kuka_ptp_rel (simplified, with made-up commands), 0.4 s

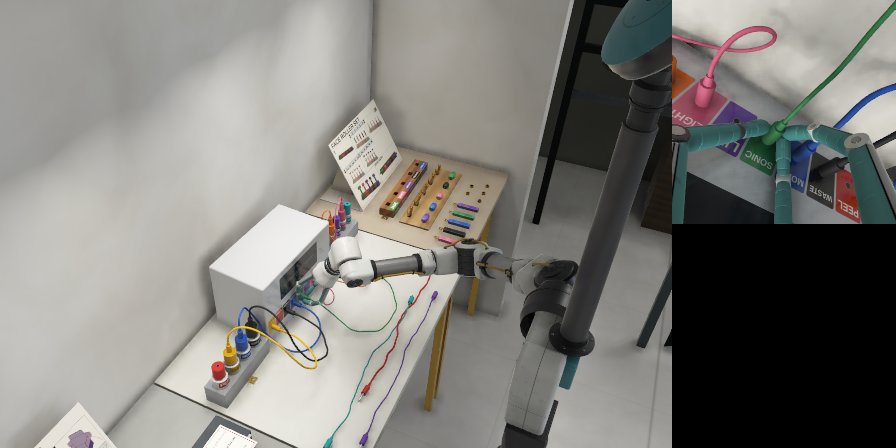R joints 54 37 -61 90 40 -71 -45, 758 -231 919, 51 2 -86, -3 100 0, 10, tips 0 -24 196, 5 2 200, -4 1 199. Torso joints 430. Base. Camera -9 978 2341, 37 -69 -62, -88 -47 0

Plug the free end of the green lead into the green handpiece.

PTP_REL {A1 -0.02, A2 0.04, A3 0.02, A4 0.07, A5 -0.01, A6 -0.01, A7 0.02}
GRIP(18.0)
SET_thumb({thumb_x 0.0, thumb_y -1.1, thumb_z 2.1})
